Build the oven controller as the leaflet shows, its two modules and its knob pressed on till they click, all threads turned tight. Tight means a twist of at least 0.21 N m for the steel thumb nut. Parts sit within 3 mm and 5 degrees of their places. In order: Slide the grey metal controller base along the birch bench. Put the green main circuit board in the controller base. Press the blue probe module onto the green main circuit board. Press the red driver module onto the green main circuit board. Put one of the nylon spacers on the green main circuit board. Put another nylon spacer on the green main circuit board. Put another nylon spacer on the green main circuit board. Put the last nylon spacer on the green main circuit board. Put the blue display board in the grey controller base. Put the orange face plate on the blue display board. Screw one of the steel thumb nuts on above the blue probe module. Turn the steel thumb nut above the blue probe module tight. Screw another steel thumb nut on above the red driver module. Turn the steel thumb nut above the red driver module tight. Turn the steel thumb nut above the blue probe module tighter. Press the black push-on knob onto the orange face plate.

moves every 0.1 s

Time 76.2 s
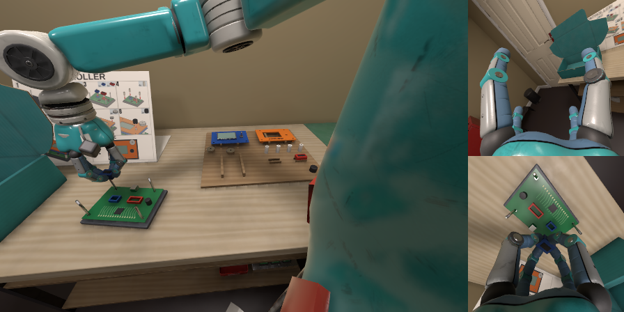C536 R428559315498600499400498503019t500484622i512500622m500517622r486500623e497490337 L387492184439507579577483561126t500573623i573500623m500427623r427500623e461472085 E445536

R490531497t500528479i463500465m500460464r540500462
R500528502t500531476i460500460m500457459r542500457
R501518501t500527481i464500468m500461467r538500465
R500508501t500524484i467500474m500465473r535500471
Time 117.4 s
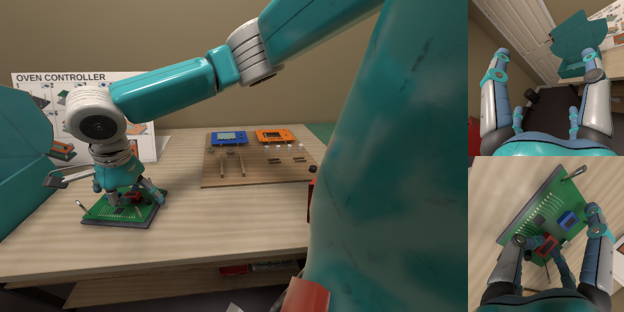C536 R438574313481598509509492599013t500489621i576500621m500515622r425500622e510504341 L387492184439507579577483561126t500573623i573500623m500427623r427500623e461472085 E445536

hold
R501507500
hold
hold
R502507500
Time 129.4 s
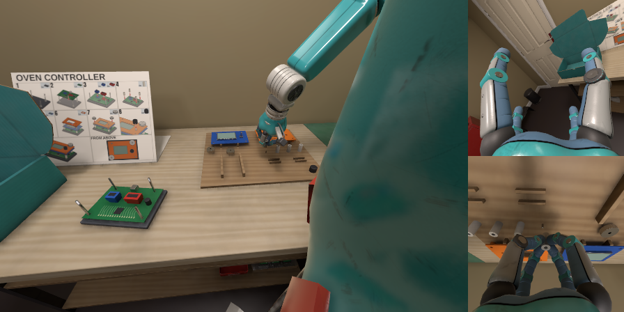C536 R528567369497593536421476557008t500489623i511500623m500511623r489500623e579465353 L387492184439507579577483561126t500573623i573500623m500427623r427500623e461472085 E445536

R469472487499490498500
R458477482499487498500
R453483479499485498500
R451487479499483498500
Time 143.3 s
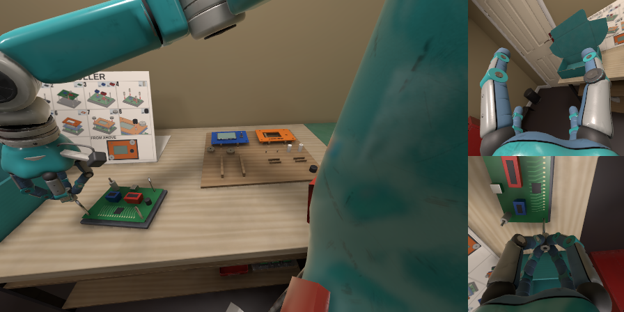C536 R418559303478598500427484433009t500488622i510500622m500510623r488500622e491484333 L387492184439507579577483561126t500573623i573500623m500427623r427500623e461472085 E445536

Rt500512493i487497492m499486492r514497492
R500499500i487497492m499486492r514497492
R499501501501500500500i487497492m499486492r514497492
R498504502503500499500i487497493m499486492r514497492
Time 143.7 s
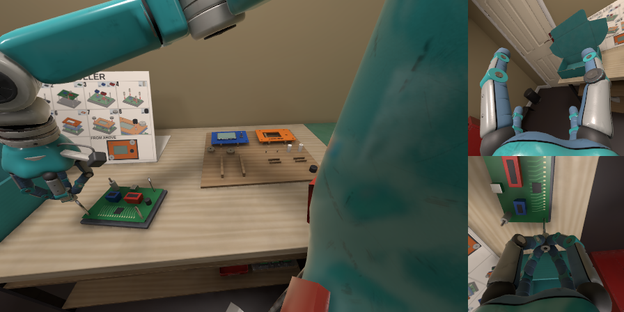C536 R417559303478598501427484433009t500489622i510500622m500511623r488500622e491484333 L387492184439507579577483561126t500573623i573500623m500427623r427500623e461472085 E445536

R499505501i487497493m499486492r514497492
R499504500i487497493m499486492r514497492
R500504500i486497493m499486492r514497492
R501503500i486497492m499486492r514497492
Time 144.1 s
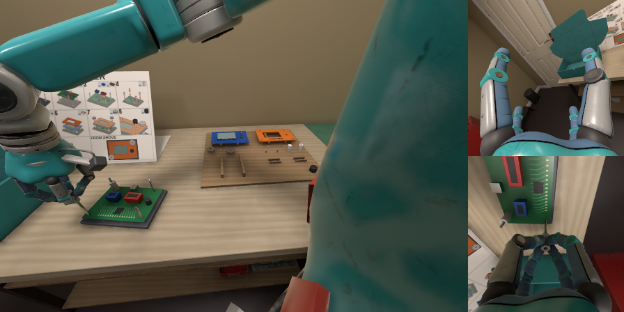C536 R417562304479598503427486433009t500489622i511500623m500511623r489500622e490485331 L387492184439507579577483561126t500573623i573500623m500427623r427500623e461472085 E445536

Ri486497492m499486492r514497492
Ri486497492m499486492r514497492
Ri486497492m499486492r514497492
R500499500i486497492m499486492r514497492
R500500500i486497492m499486492r514497492
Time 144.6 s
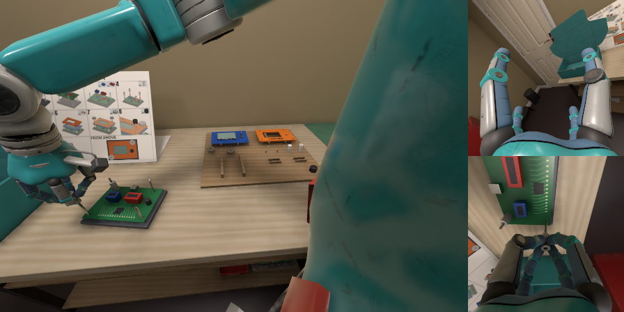C536 R417563304479598503427486433009t500489622i511500623m500511623r489500622e490486331 L387492184439507579577483561126t500573623i573500623m500427623r427500623e461472085 E445536

R500506500i486497492m499486492r514497492
R501513500i486497492m499486492r514497492
R501517500i486497492m499486492r514497492
R500518500i486497492m499486492r514497492
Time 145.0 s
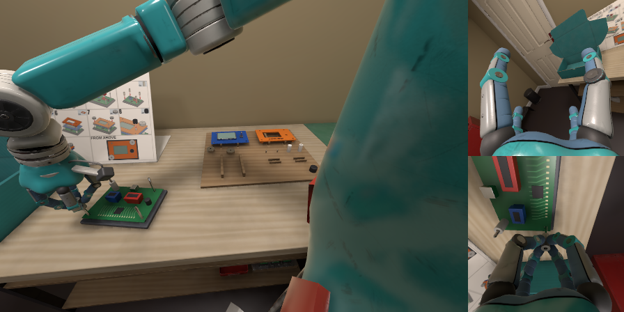C536 R417569304479598503427486433009t500489622i511500623m500511623r489500622e490489330 L387492184439507579577483561126t500573623i573500623m500427623r427500623e461472085 E445536

R500516499i486497492m499486492r514497492
R500512500i486497492m499486492r514497493
R500506500i486497492m499486492r513497493
Ri486497492m499486492r513497492
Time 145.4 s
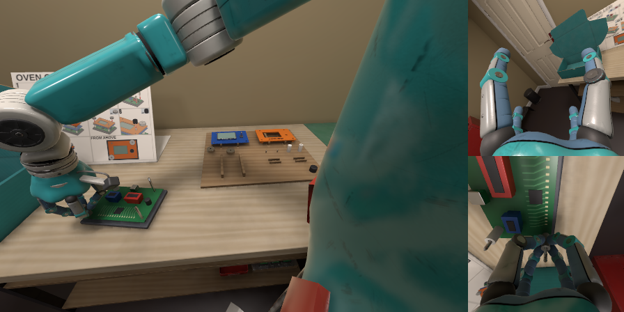C536 R417574304479598503427486433009t500489622i511500623m500511623r489500622e490493328 L387492184439507579577483561126t500573623i573500623m500427623r427500623e461472085 E445536

Ri486497492m499486492r514497492
Ri486497492m499486492r514497492
Rt500509495i489497494m499489494r510497495
R501499500t500503498i496499498m500496498r504499498
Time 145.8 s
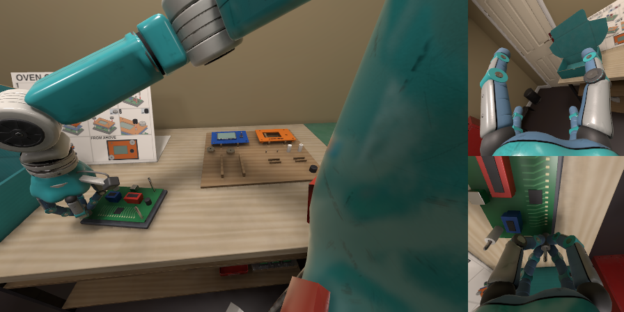C536 R417573304479598503427486433009t500489622i511500623m500511623r488500622e490493328 L387492184439507579577483561126t500573623i573500623m500427623r427500623e461472085 E445536

R501500500t500499500i501500500m500501500r499500500
Rt500498500i502500500m500502500r498500500
R500498499t500497500i503500500m500503500r497500500
R500491499t500496500i504500500m500504500r496500500
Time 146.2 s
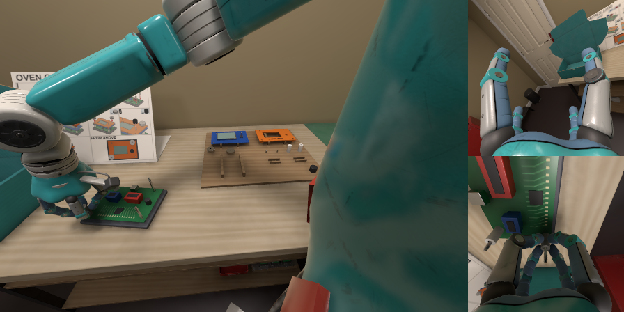C536 R417573304479598503427486433015t500485622i513500623m500514623r485500622e490493328 L387492184439507579577483561126t500573623i573500623m500427623r427500623e461472085 E445536

R500481499t500492500i509500500m500509500r492500500
R503469501e502480511
R508463503500502500500t500495501r495500501e507474517
R523468512500505500500i503500500m500503500r497500501
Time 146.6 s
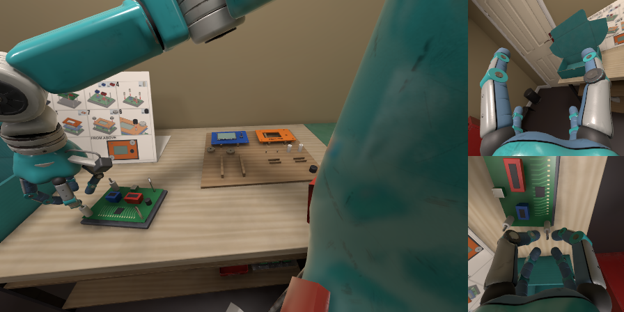C536 R418562304479598503426486434029t500478623i521500623m500521623r479500622e491485333 L387492184439507579577483561126t500573623i573500623m500427623r427500623e461472085 E445536

R539478519500508500500m500502500
R548486524501510501500i501500500
R550490524501512501500
R550493524501513501500
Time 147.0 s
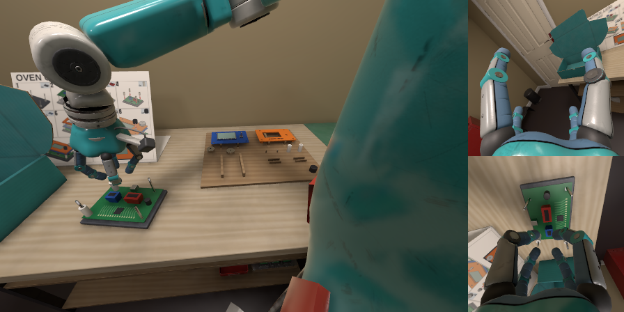C536 R440555315478597508416486447032t500477623i522500623m500523623r478500623e506479347 L387492184439507579577483561126t500573623i573500623m500427623r427500623e461472085 E445536

R549494524501514501500
R549496524501515501500e541491519
R549497524501516501500
R549497524501516500500
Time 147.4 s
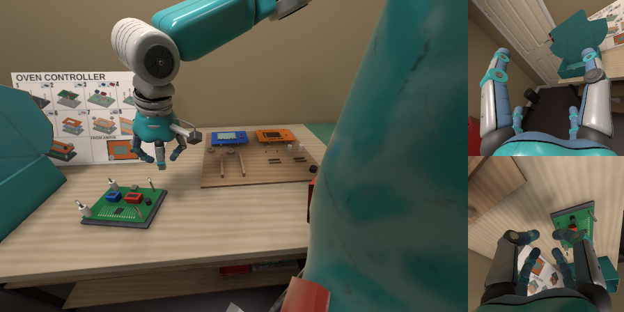C536 R461554326479597515407485467032t500477623i522500623m500523623r478500623e525476356 L387492184439507579577483561126t500573623i573500623m500427623r427500623e461472085 E445536

R549498524501517500500
R549499524501517500500
R549499524501518500500
R549499525502518501500
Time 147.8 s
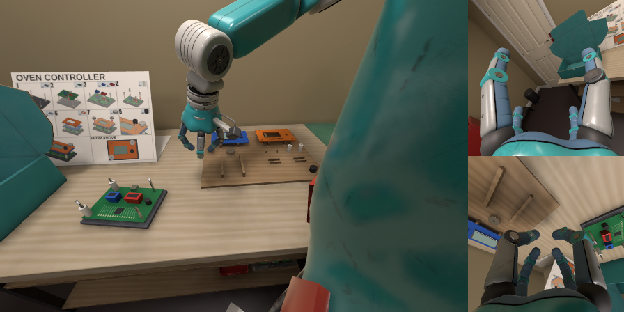C536 R482553337483596521401484492032t500477623i522500623m500523623r478500623e545472359 L387492184439507579577483561126t500573623i573500623m500427623r427500623e461472085 E445536

R549500524502518501500
R549502524502518501500e542485496
R548502524502517501500
R548502524502517502500
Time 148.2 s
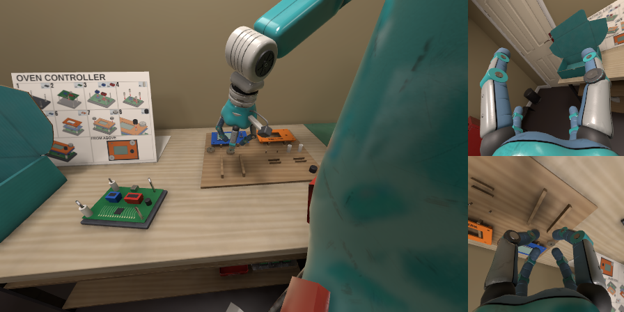C536 R503555348488595528403482518032t500477623i522500623m500523623r478500623e564466358 L387492184439507579577483561126t500573623i573500623m500427623r427500623e461472085 E445536

R549503524502517502500
R549504525502516502500
R548505525501515501500
R548507525501515501500
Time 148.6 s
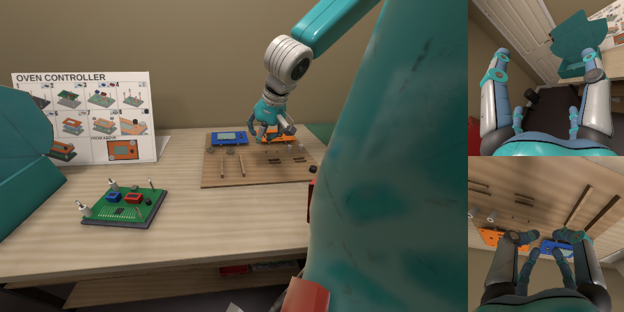C536 R522556357492594532409479537032t500477623i522500623m500523623r478500623e580459352 L387492184439507579577483561126t500573623i573500623m500427623r427500623e461472085 E445536

R548508525501514502500
R548510524500512502500
R546513523500511502500
R540517520501509502500
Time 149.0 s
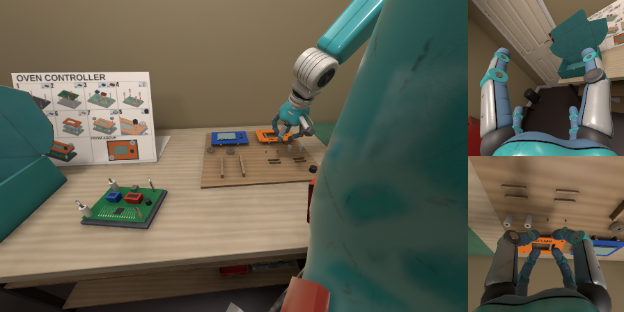C536 R545562369496594535420476555032t500477623i522500623m500523623r478500623e588453346 L387492184439507579577483561126t500573623i573500623m500427623r427500623e461472085 E445536

R531519516501507502500
R519518509500504501500
R508514503500502500500
R501508501
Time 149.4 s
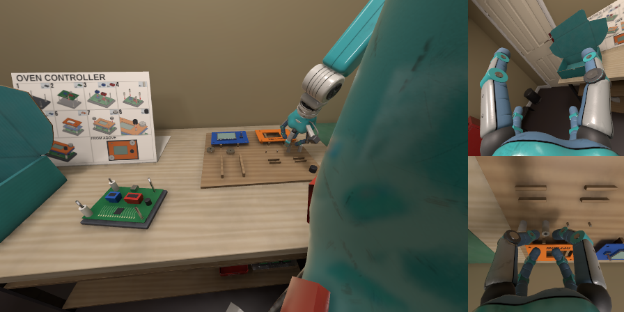C536 R552570372496593535423475559032t500477623i522500623m500523623r478500623e588455347 L387492184439507579577483561126t500573623i573500623m500427623r427500623e461472085 E445536

hold
R500499500
hold
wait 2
R500504499500501500500t500506500i496500500m500495500r505500500
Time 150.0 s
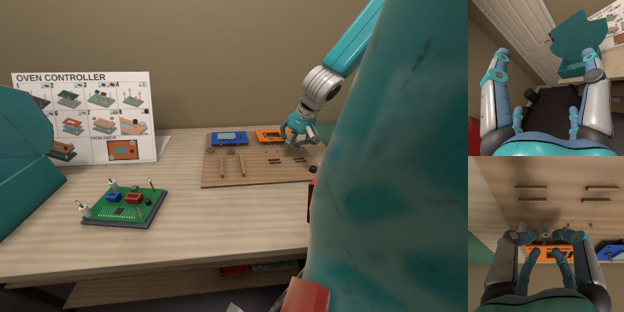C536 R552570372497593536423475559032t500478623i522500623m500523623r478500623e588456347 L387492184439507579577483561126t500573623i573500623m500427623r427500623e461472085 E445536

R500509498
R500512498t500506500i496500500m500495500r505500500
R500511499t500506500i495500500m500495500r505500500
R500507500t500506500m500495500r505500500
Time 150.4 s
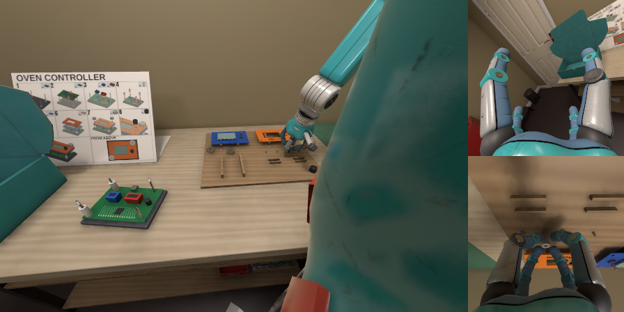C536 R552575372497593535424475560018t500486624i517500623m500517623r484500623e587460349 L387492184439507579577483561126t500573623i573500623m500427623r427500623e461472085 E445536

R500503501t500506500i495500500m500495500r505500500
Rt500506500i495500500m500495500r506500500
Rt500501500i495500500r506500500
Rt500500499i495500500m500499499r501500499
Ri495500500
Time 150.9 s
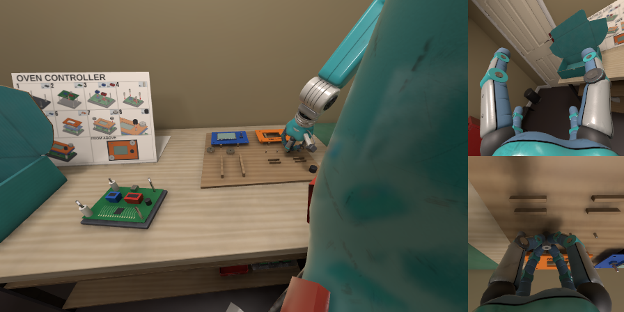C536 R552576372497593536424475560013t500489624i512500624m500514624r487500624e587461349 L387492184439507579577483561126t500573623i573500623m500427623r427500623e461472085 E445536

Rt500507497i495500497m500492496r509500496
R500498500t500511495i490500493m500486493r515500493
R500492500t500511495i489500493m500485493r516500492
R499483500r514500493
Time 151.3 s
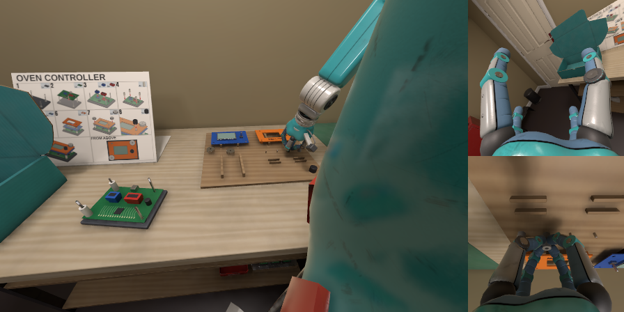C536 R552575372497593535424475560010t500491623i511500622m500514623r488500624e587460349 L387492184439507579577483561126t500573623i573500623m500427623r427500623e461472085 E445536

R492474497500497499500
R484469492500494499500
R472472486499491498500r514500493
R462477481499488497500
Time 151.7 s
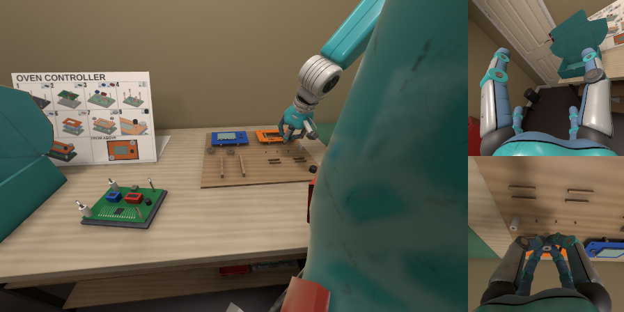C536 R545563369496594535419476553009t500491623i510500622m500514624r489500624e588453347 L387492184439507579577483561126t500573623i573500623m500427623r427500623e461472085 E445536

R456483479499485497500
R454487478499483498500
R453490477498481498500e479512513
R453491477498480498500e474512514
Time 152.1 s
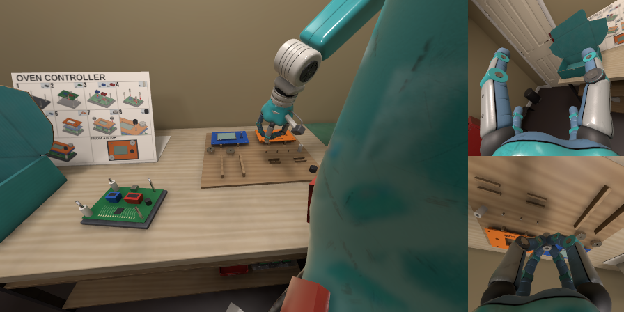C536 R525558359491595531407481532009t500491623i510500622m500514624r489500624e582457351 L387492184439507579577483561126t500573623i573500623m500427623r427500623e461472085 E445536

R453492478498480498500
R454494478497479497500
R454494478497478498500
R453495478498478499500
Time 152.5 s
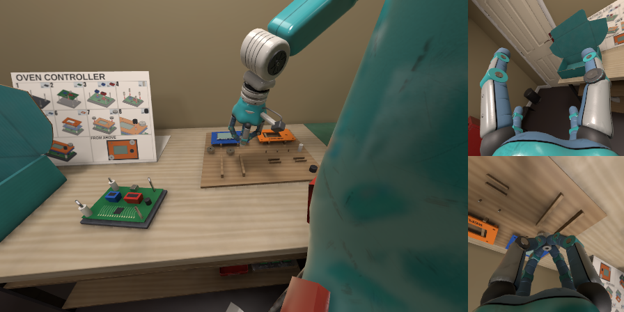C536 R505555349486596523401485502009t500491623i510500622m500514624r489500624e569463356 L387492184439507579577483561126t500573623i573500623m500427623r427500623e461472085 E445536

R452496478498478499500t500508496i490501495m499485492r514501492
R453497478498478499500
R452497478498478500500i491501495m499485492r514501492
R453498478498479500500i490501495m499485493r514501493e457509502
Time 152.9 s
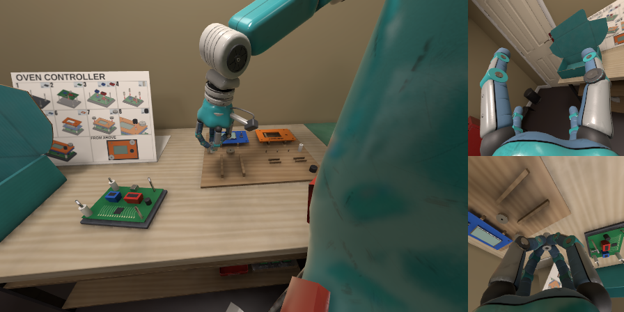C536 R484554339481597515406486470010t500491623i510500622m500514623r489500623e552469359 L387492184439507579577483561126t500573623i573500623m500427623r427500623e461472085 E445536

R453499477498480500500i490501495m499485493r514501493e454507499
R453500477498482500500i490501495m499485493r514501493
R453501478498483500500i490501495m499485493r514501493
R454502479498485499500i490501495m499485492r514501492
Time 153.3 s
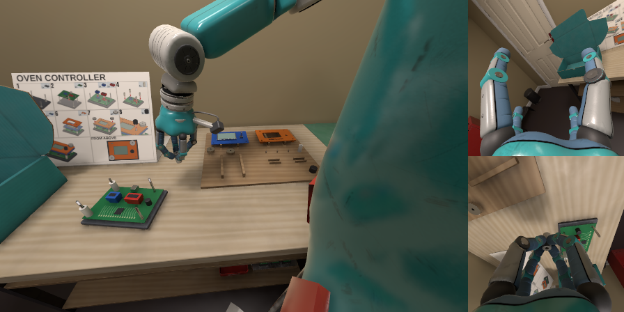C536 R463555329478597506418485445010t500491623i510500623m500514624r489500624e533473358 L387492184439507579577483561126t500573623i573500623m500427623r427500623e461472085 E445536

R459502480499488500500i490501495m499485492r514501492
R466504483499491500500i490501495m498485492r514501492
R479507489499494500500i490501494m499485492r514501492
R489508495i490502494m498485492r514502492
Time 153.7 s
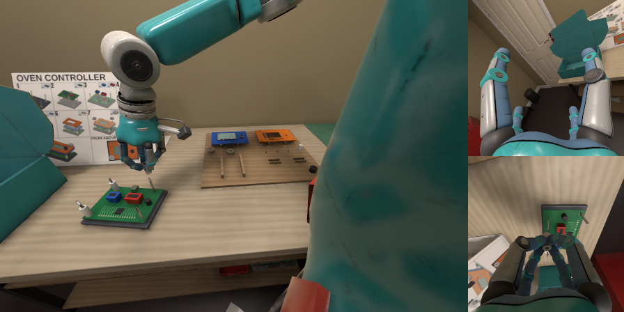C536 R448557322479598501426484434010t500491623i511500623m500514624r489500624e519477354 L387492184439507579577483561126t500573623i573500623m500427623r427500623e461472085 E445536

R497505499i490502494m498485492r514502492
R500501500i491502495m498485492r514502492
Ri491502495m498485492r514502492
Ri491502495m498484492r514502492
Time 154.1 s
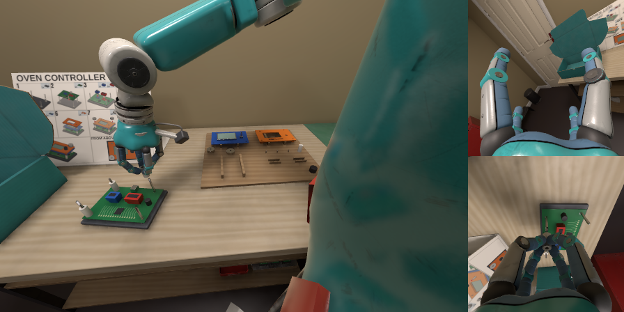C536 R447559322479598501426484434009t500491623i511500622m500514624r489500624e518478353 L387492184439507579577483561126t500573623i573500623m500427623r427500623e461472085 E445536

Ri490502495m498484492r514502492
Ri490502495m498484492r514502492
Ri490502495m498484492r514502492
Ri490502495m498484492r514502492
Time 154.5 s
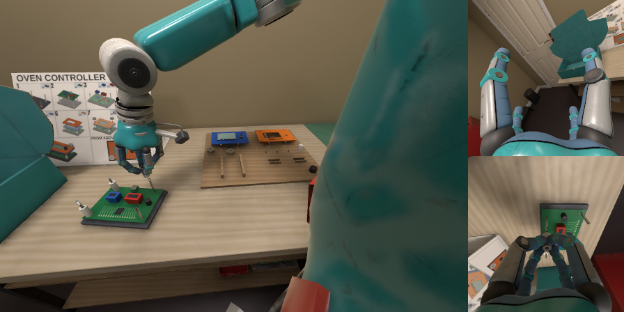C536 R447559322479598501426484434009t500491623i511500623m500514624r489500623e518478353 L387492184439507579577483561126t500573623i573500623m500427623r427500623e461472085 E445536

R501499500501500501500i490502495m498484492r514502493
R502501500501500504500i490502495m498484492r514502493
R504503499500500507500i490502494m498484491r514502492
R504504499i490502495m498484492r514502492
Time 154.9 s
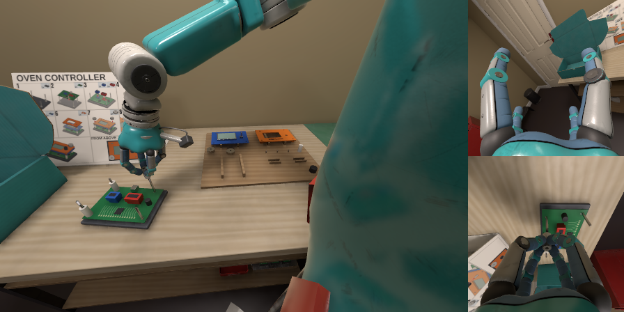C536 R448560322473596501427481434009t500491623i510500622m500514624r489500624e520479354 L387492184439507579577483561126t500573623i573500623m500427623r427500623e461472085 E445536

R502504499i491502495m498484492r515502492
R500504499i491502495m498484492r514502492
R500503500i491502495m498484491r514502492
R500502500i491502495m498484491r514502492
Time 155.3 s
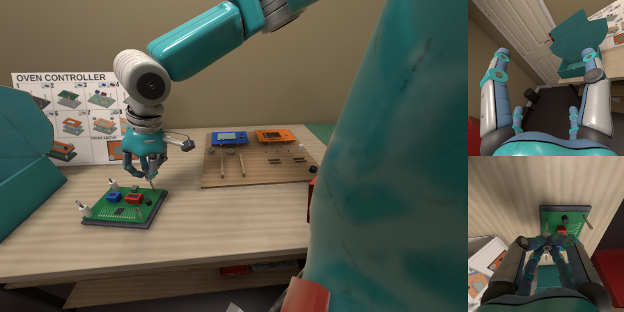C536 R448562322472596501428480434009t500491623i511500622m500514624r489500624e521481354 L387492184439507579577483561126t500573623i573500623m500427623r427500623e461472085 E445536

Rt500508496i491502495m498484491r514502492
Ri490502495m498485492r514502492
Ri490502495m498485492r514502492
R501499500i490502495m498484492r514502492
R501506500i490502495m498484492r514502492
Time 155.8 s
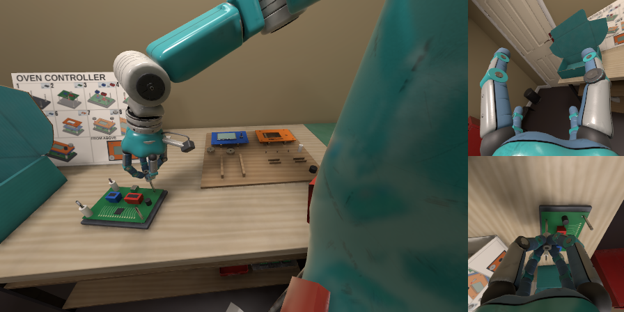C536 R448562322472596501428480434009t500491624i511500623m500513624r489500623e520481354 L387492184439507579577483561126t500573623i573500623m500427623r427500623e461472085 E445536

R500513500i490502495m498484492r514502492
R500517500i490502495m498484491r514502492
R500518500i490502494m498484491r514502492
R500516500i490502494m498484491r514502492e496508497
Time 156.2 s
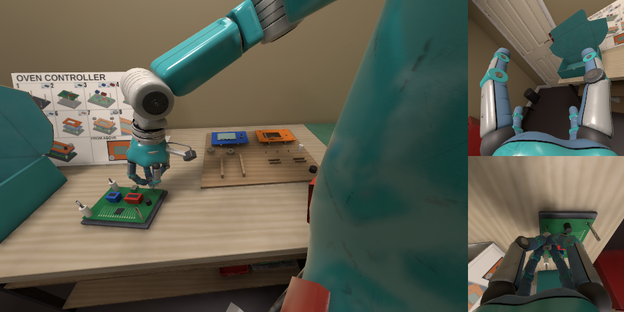C536 R448570322472596501428480434009t500491624i511500623m500513624r489500623e520485352 L387492184439507579577483561126t500573623i573500623m500427623r427500623e461472085 E445536

R500512500i490502495m498485492r514502492
R500505500i491502495m498485492r514502492
Ri490502495m498484492r514502492
Ri490502495m498484492r514502492
Ri490502495m498484492r514502492
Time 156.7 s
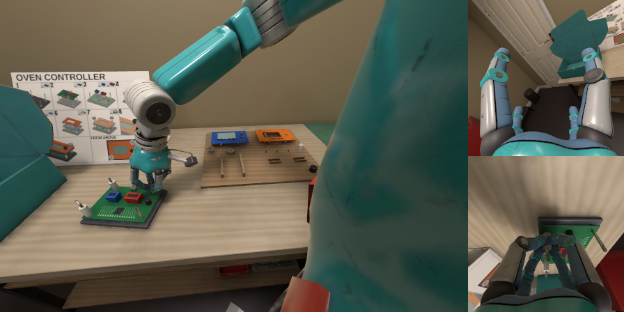C536 R448573322472596501428480434010t500491623i511500622m500514624r489500623e519487352 L387492184439507579577483561126t500573623i573500623m500427623r427500623e461472085 E445536

Rt500506497i493502496m499488494r511502494
R500500499t500502499i497501499m500496498r504501498
Rt500499500i501500500m500501500r499500500
R500500500t500498500i502500500m500502500r498500500
R500498500t500497500i503500500m500503500r497500500
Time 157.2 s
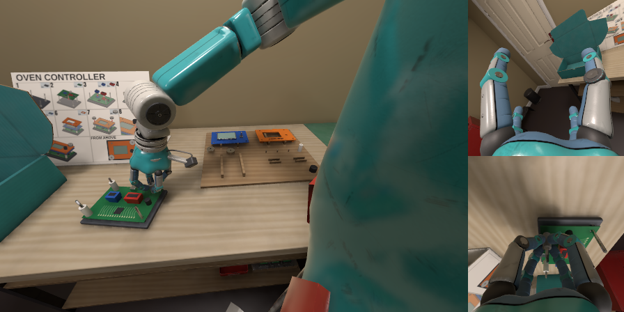C536 R448573322472596501428480434013t500489624i513500623m500516624r487500624e519487352 L387492184439507579577483561126t500573623i573500623m500427623r427500623e461472085 E445536

R501491500t500496500i504500500m500504500r496500500
R501481500t500489499i511500500m500509499r490500499
R502470501i508500500m500506499
R507463503500502500500r494500500
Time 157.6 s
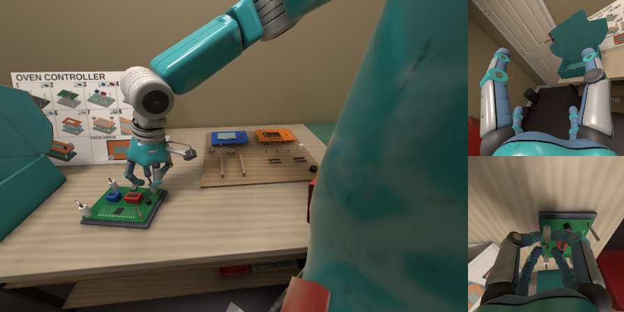C536 R449566322472596501428480434029t500480623i520500623m500522623r480500623e520482353 L387492184439507579577483561126t500573623i573500623m500427623r427500623e461472085 E445536

R523467509500506500500m500501500
R540477517500510499500
R548486521500513499500
R549491522500514499500
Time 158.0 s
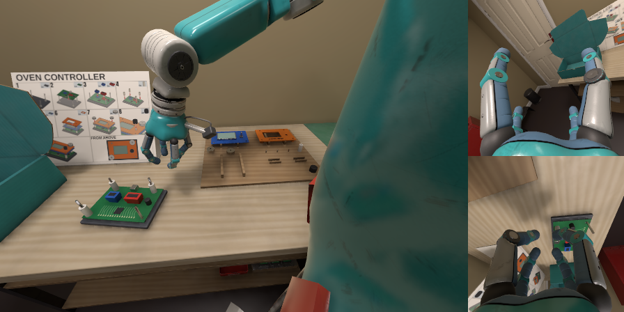C536 R463555328473596505419480444032t500477623i522500623m500523623r478500623e535474358 L387492184439507579577483561126t500573623i573500623m500427623r427500623e461472085 E445536

R549494522500516498500e544484505
R550495522501517499500
R550496521501518499500
R550497522501520499500
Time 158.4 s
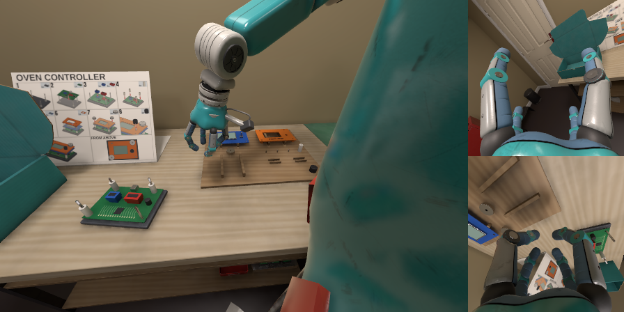C536 R485554338477596513408482466032t500477623i522500623m500523623r478500623e555468359 L387492184439507579577483561126t500573623i573500623m500427623r427500623e461472085 E445536

R549498522501520499500
R549499522501521499500
R549500522501521500500
R549501522501521501500
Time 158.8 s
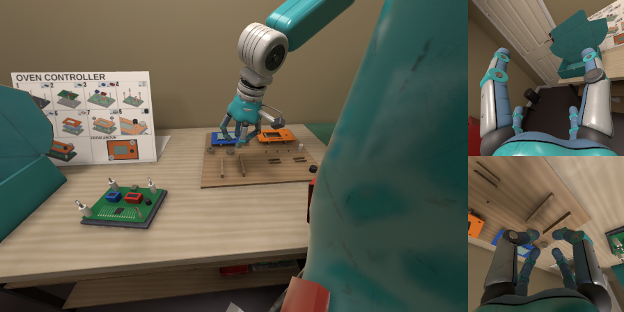C536 R503553347482596520402483492032t500477623i522500623m500523623r478500623e573461355 L387492184439507579577483561126t500573623i573500623m500427623r427500623e461472085 E445536

R550502522502521501500
R549503522502520501500
R549504522502520501500
R549505522502519501500
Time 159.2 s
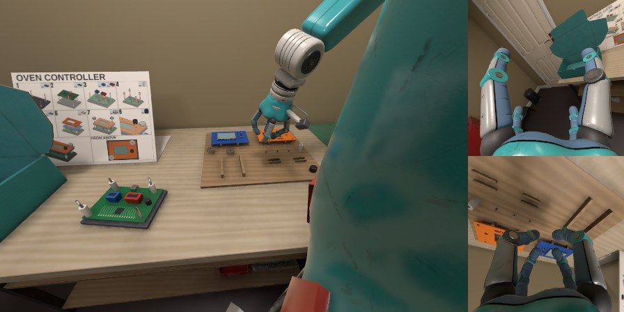C536 R528555358488595528405481526032t500477623i522500623m500523623r478500623e586453348 L387492184439507579577483561126t500573623i573500623m500427623r427500623e461472085 E445536

R549507522502518501500
R549508522502517502500
R549511522502516502500
R546514521502514502500
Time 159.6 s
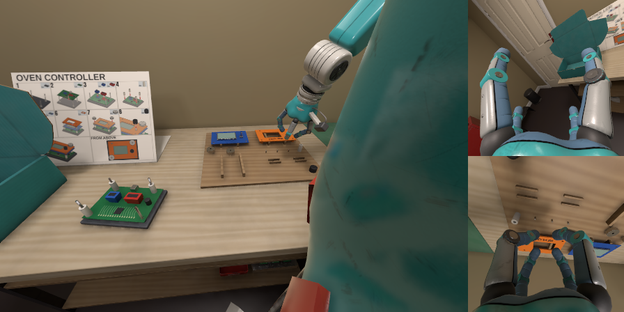C536 R549559367494594533415477548032t500477623i522500623m500523623r478500623e592448343 L387492184439507579577483561126t500573623i573500623m500427623r427500623e461472085 E445536

R539518518502511502500
R531520514501508501500
R518519508501505501500
R507515503501503500500
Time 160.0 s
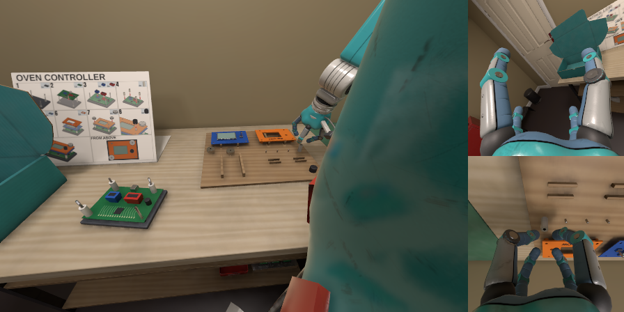C536 R563567374496593536423474558032t500477623i522500623m500523623r478500623e591451344 L387492184439507579577483561126t500573623i573500623m500427623r427500623e461472085 E445536

R501508501
hold
R500499500
hold
hold
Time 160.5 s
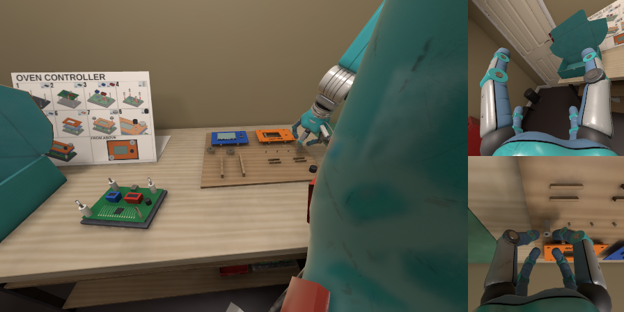C536 R563570374497593536423474559032t500477623i522500623m500523623r478500623e591453345 L387492184439507579577483561126t500573623i573500623m500427623r427500623e461472085 E445536

R499504498t500504500i496500500m500495500r505500500
R499509497
R500512498499501500500t500504500i496500500m500495500r506500500
R500512499t500504500i496500500m500495500r506500500
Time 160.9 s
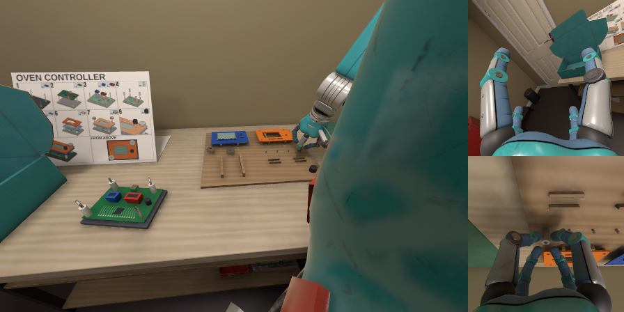C536 R563574373497594535424475560023t500482623i518500623m500518623r483500624e590456346 L387492184439507579577483561126t500573623i573500623m500427623r427500623e461472085 E445536

R500508499500500500500t500504500i496500500m500495500r506500499
R500503500t500504500i496500500m500495500r506500499
Rt500504500i495500500m500495500r506500500
Rt500504500i495500500m500495500
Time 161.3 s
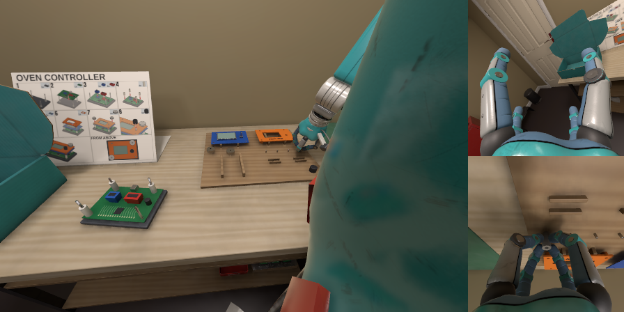C536 R563576373497593536424475559014t500486623i515500623m500514624r488500623e589458347 L387492184439507579577483561126t500573623i573500623m500427623r427500623e461472085 E445536

Rt500504500i495500500m500494500r499500500
Rt500501500i498500499m500497499r503500498
Rt500504498i492500496m500491495r511500495
R500498500t500508495i487500492m500485491r517500491
